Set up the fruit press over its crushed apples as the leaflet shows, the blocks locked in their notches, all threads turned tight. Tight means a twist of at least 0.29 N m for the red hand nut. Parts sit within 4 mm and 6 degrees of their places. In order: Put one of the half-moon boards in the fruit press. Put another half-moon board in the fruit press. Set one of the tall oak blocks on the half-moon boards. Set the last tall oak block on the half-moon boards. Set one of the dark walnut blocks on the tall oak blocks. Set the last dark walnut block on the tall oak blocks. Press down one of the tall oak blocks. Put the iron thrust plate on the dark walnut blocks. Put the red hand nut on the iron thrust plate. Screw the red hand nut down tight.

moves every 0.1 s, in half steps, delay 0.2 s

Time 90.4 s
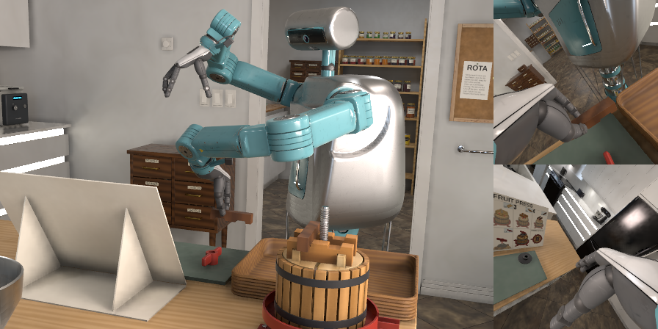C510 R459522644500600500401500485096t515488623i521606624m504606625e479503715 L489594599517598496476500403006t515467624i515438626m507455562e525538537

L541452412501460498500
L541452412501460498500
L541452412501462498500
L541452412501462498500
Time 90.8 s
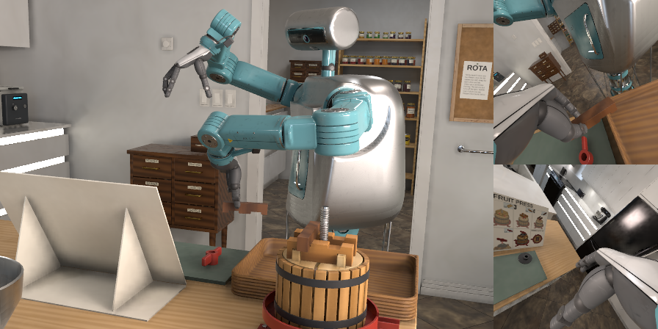C510 R459522644500600500401500485096t515488623i521606624m504606625e479503715 L497585584518598501500501400006t515467624i515438626m507455562e547533526

L541452412501460498500
L541454412501460498500
L541452412501460498500
L541452412501462498500e581496510
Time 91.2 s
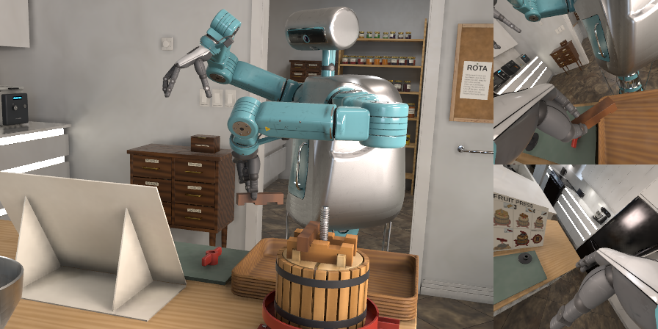C510 R459522644500600500401500485096t515488623i521606624m504606625e479503715 L507573563517598507532502405006t515467624i515438626m507455562e570528523

L541452412501462498500
L541454412501460498500
L541454412501460498500
L542456410501462498500
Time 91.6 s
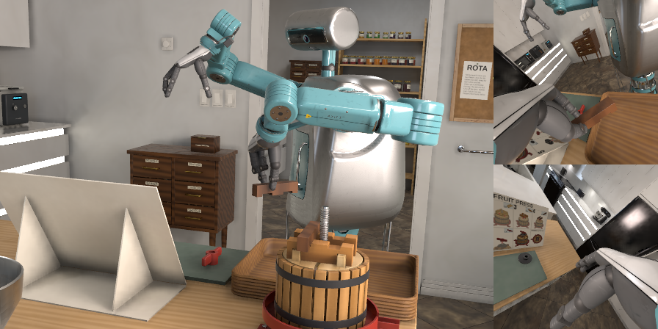C510 R459522644500600500401500485096t515488623i521606624m504606625e479503715 L516563545515598513558502418006t515467624i515438626m507455562e588526525

L544460409500462500500
L544464409500460500500
L545470407501460498500e526502512
L545476405501462498500e513506506
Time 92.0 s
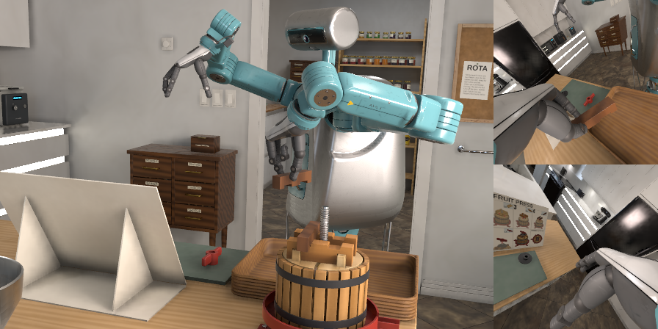C510 R459522644500600500401500485096t515488623i521606624m504606625e479503715 L525554526510598517578503438006t515467624i515438626m507455562e598526528

L545484401500462500500e506500502
L545488399500464500500
L548494395498474499500
L546502397498486499500
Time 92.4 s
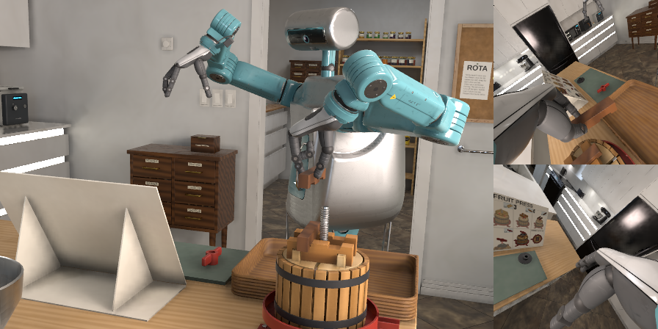C510 R459522644500600500401499485096t515488623i521606624m504606625e479503715 L534550506505598521593503462006t515467624i515438626m507455562e601526530

L537522411499494498500
L528540429t501487496i503515495
L512558460
L500568487
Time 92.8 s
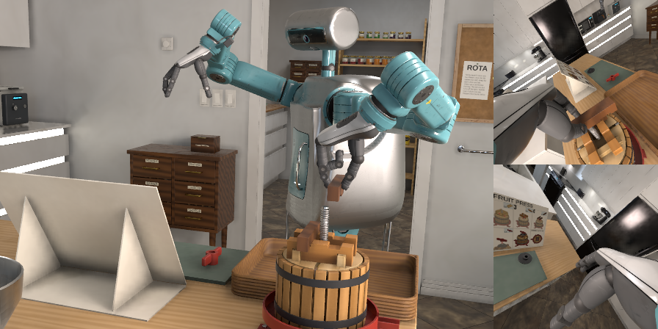C510 R459522644499600500401499485096t515488623i521606624m504606625e479503715 L544552487503598522596503472006t515467624i515438626m507455562e595524527

L494564500
L494554500
L496540501
L498528501
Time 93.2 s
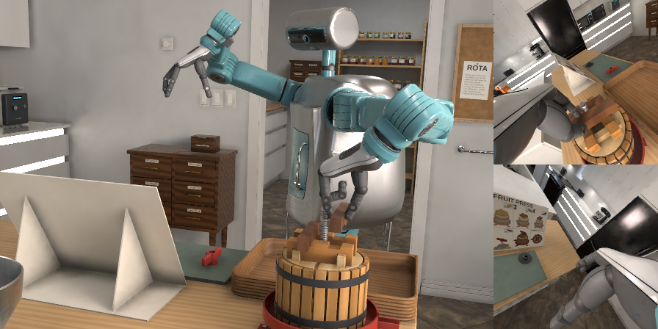C510 R459522644500600500401499485096t515488623i521606624m504606625e479503715 L544563483504598521596503472006t515467624i516438626m507455562e593526526

hold
L500504500
hold
hold
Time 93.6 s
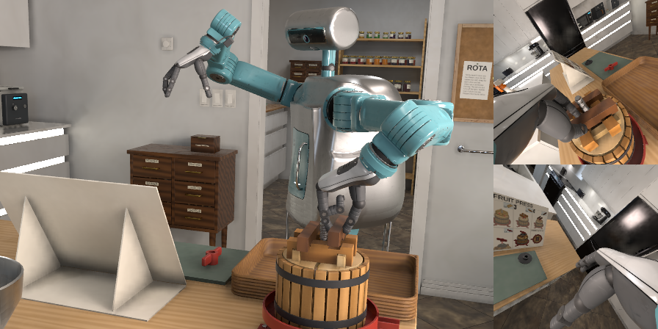C510 R459522644500600500401500485096t515488623i521606624m504606625e479503715 L544570483504598521596502472006t515467624i516438626m507455562e593527527

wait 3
L498500499499498502500
L498504501499494504500
L498506501499492504500
L499508502
L500510500
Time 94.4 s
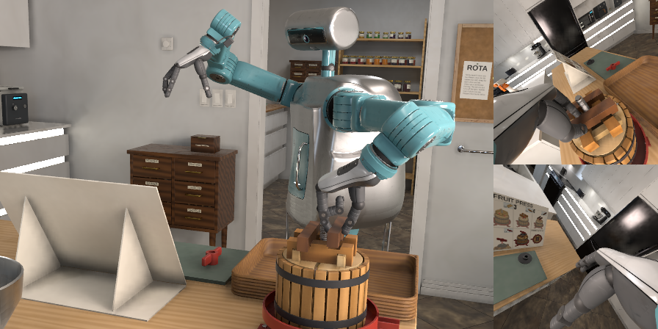C510 R459522644500600500401500485096t515488623i521606624m504606625e479503715 L543570483502598520597504474006t515467624i516438626m507455562e594527527

L500510500
L500508500
L500508500
L500508500
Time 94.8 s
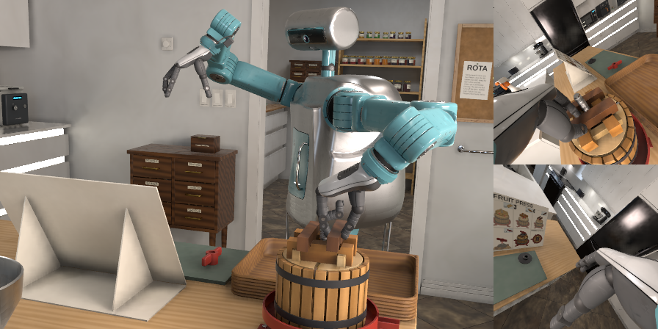C510 R459522644500600500401500485096t515488623i521606624m504606625e479503715 L543572484501598520597504476006t515467624i516438626m507455562e596527528

L500510500t502487496
hold
hold
L500504500t502490497i501511496
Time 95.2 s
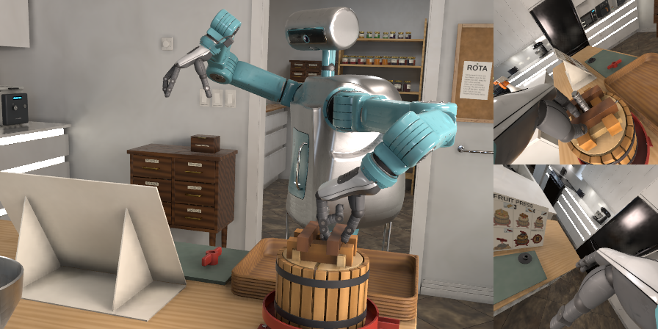C510 R459522644500600500401500485096t515488623i521606624m504606625e479503715 L543574484501598520597504476006t515467624i516438626m507455562e596528528

Lt500497499i500504499
Lt500501500i500499500
Lt500501500i500499500
Lt500502500i500498500
Lt500503500i500498500
Lt500507500i500495500m500501502
L500502500t500508501i500496500m500501506
Lt500508501
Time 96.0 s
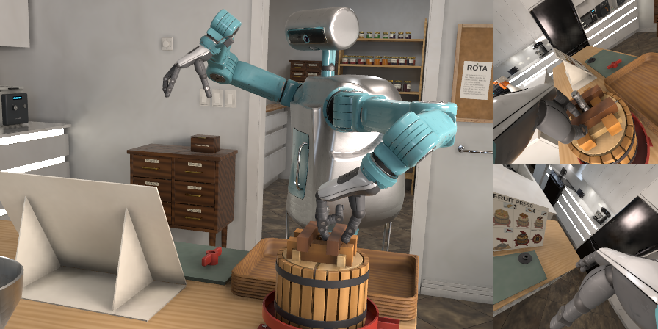C510 R459522644500600500401500485096t515488623i521606624m504606625e479503715 L543574484501598520597504476009t515469624i516435626m507455562e596528528

Li499500500m499500506
L502500499t499506500m499500506
L502492499
L500478500m500501503
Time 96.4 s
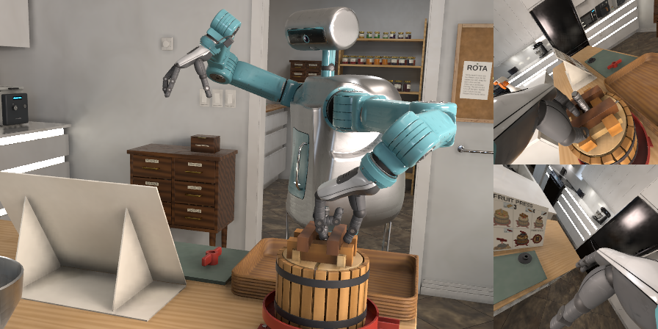C510 R459522644500600500401500485096t515488623i521606624m504606625e479503715 L543574484501598520597504476016t515474624i515431626m506456569e596528528

L500462500t500499500m500500502
L499450502t501497500
L497436503t501496500
L492430506
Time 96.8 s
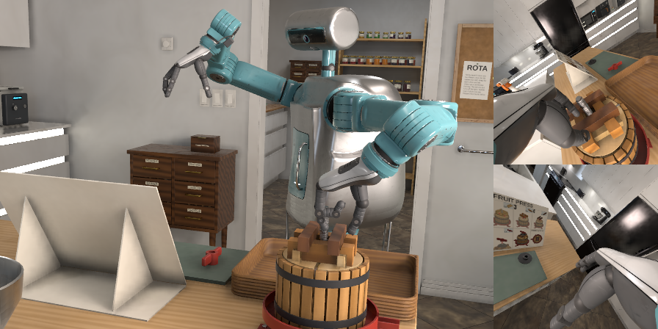C510 R459522644500600500401500485096t515488623i521606624m504606625e479503715 L543568483501598520597504476019t515478624i515431626m506457574e596527528

L478444518t500499500
L464466531
L461486534
L467496528500500500500
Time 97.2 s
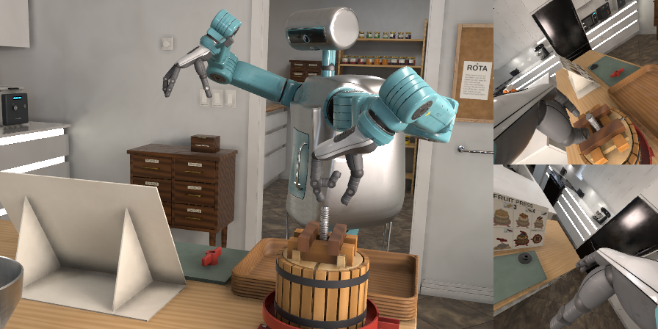C510 R459522644499600500401499485096t515488623i521606624m504606625e479503715 L540556486501598520597504476016t515475624i515432626m506456574e595525527

L480500517
hold
hold
hold
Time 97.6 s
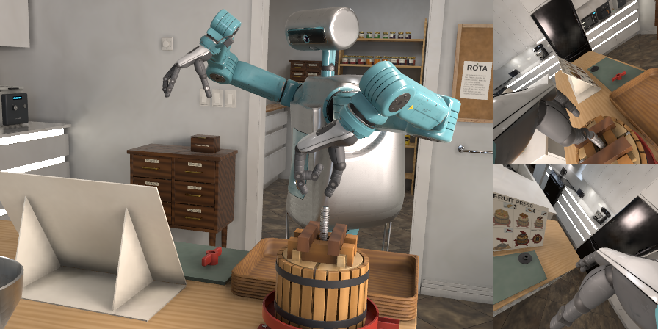C510 R459522644500600500401500485096t515488623i521606624m504606625e479503715 L534555491501598520597503476016t515475624i515432626m506456574e596525528

Lt500501500i500498500m500500501
Lt499509502i500489502m500499510
Lt499522502i503477502m499486535
Lt500530500i506470499m498463547
Lt501528497i505477497m500447537
Li506486496m501456516
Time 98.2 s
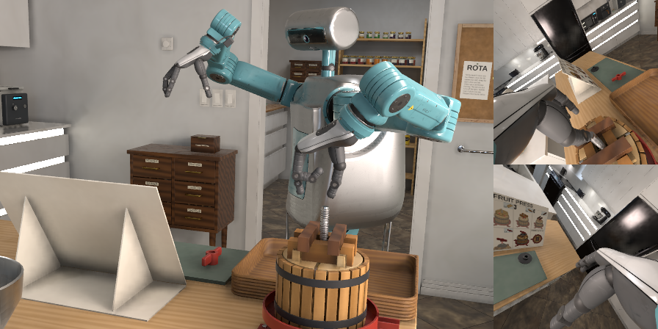C510 R459522644500600500401500485096t515488623i521606624m504606625e479503715 L534555491501598520597504476032t514484626i516419628m506456588e596525528

Lm502471503
Lt500503499m501486500
hold
L489500507t500495501i501503500m500509500
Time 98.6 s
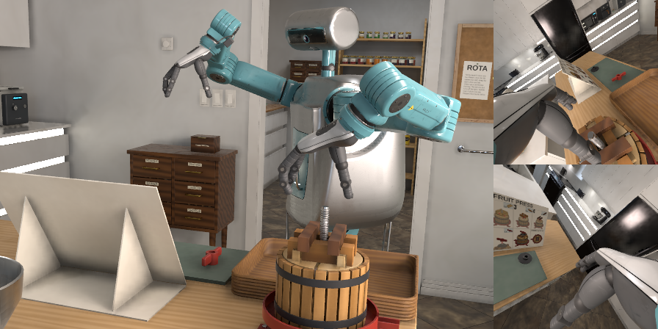C510 R459522644500600500401500485096t515488623i521606624m504606625e479503715 L534555491501598520597504476096t515511623i523398625m506401626e596525528

L475500520500498500500t500489502i500508500m500511500
L459502533498498499500t500485501i500508499m500511500
L444504546498496499500t500487500m500511499
L433508557498496501500t500490500i500506499m500512500
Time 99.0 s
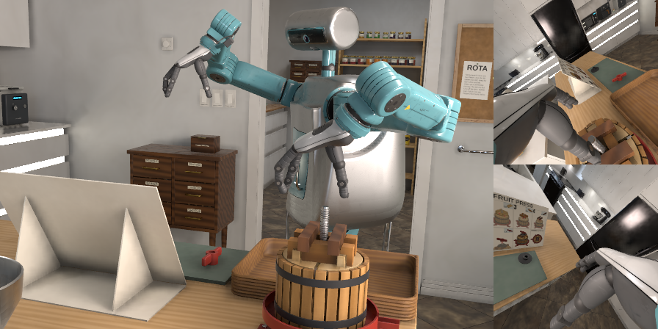C510 R459522644500600500401499485096t515488623i521606624m504606625e479503715 L532555493501598520597504476089t515507624i524403627m506403626e597525528

L422514564496494501500t500490500i500511500m500512500
L417518569496494501500t500488500i500512500m500511500
L416522571496494501500i500510500m500505500
L416526571498494501500t500498500i500505500m500504500e472508489
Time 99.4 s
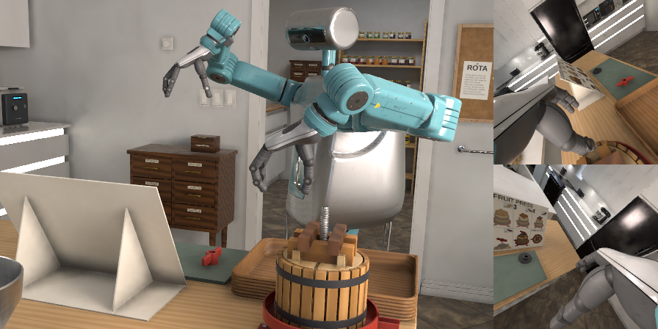C510 R459522644500600500401500485096t515488623i521606624m504606625e479503715 L518557504501598517598503479062t515492625i523413626m506417625e597524528

L417532569498494501500t500502500i501500500m500501500
L417532569495496503500t500498500i500502500m500503500
L419534569496496501500t500499500i500501500m500501500
L419534569496494501500t500497500i500502500m500502500
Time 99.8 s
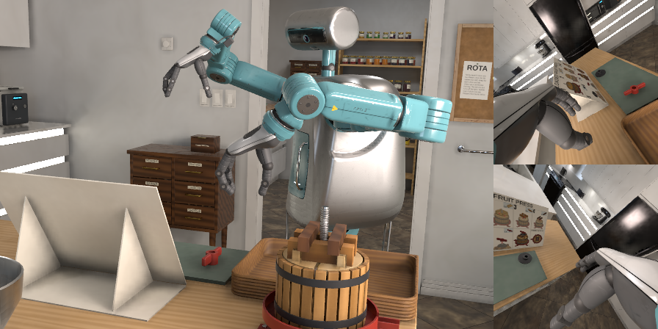C510 R459522644499600500401499485096t515488623i521606624m504606625e479503715 L500562518500599515599502483047t515485625i524423626m506423625e591525526

L419536568496494501500m500499500
L419534568496494501500
L419534568496494501500
L417534569496494501500
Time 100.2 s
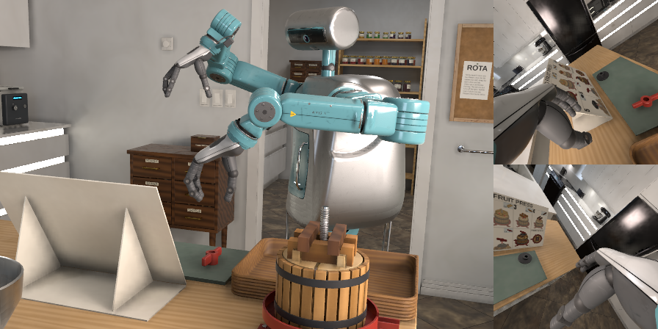C510 R459522644499600500401499485096t515488623i521606624m504606625e479503715 L483569532500599511599501487044t515483625i524424626m506425625e578526523

L419534569496494501500
L419534569496494501500
L419534568496494501500
L417534567496494501500e406516526
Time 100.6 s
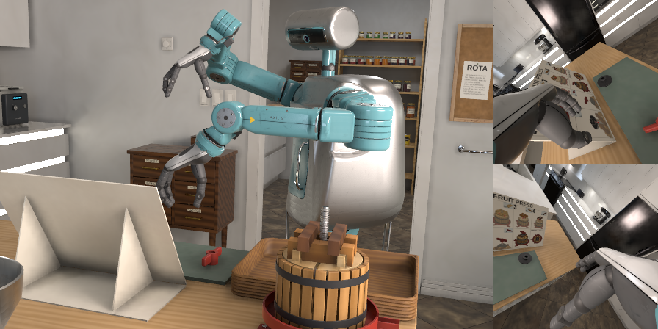C510 R459522644499600500401499485096t515488623i521606624m504606625e479503715 L466576546500600508600501491044t515483625i524424626m506423625e560530523

L417534567496494501500
L417534567494494500500
L419534568494494500500
L419534568496494501500
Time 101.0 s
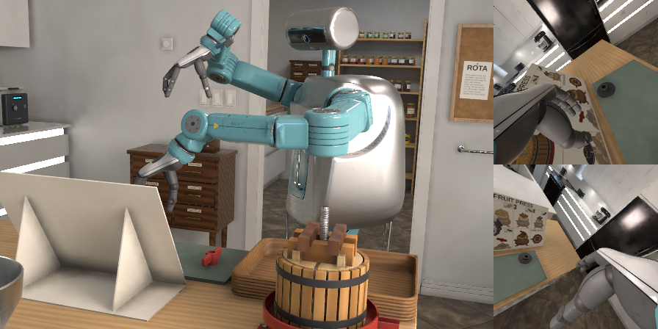C510 R459522644499600500401499485096t515488623i521606624m504606625e479503715 L449584561500600506600500495044t515483625i524424626m506423625e540534528

L419534568496494501500
L420536564496494501500
L426536559496496501500
L437538550498496501500e441514570
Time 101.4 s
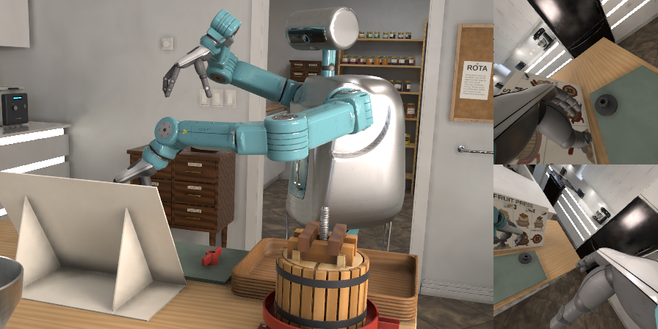C510 R459522644499600500401499485096t515488623i521606624m504606625e479503715 L431591575501600503600499499044t515483625i524424626m506423625e521538540

L451544539e457514560
L465548525
L479550513
L490542505
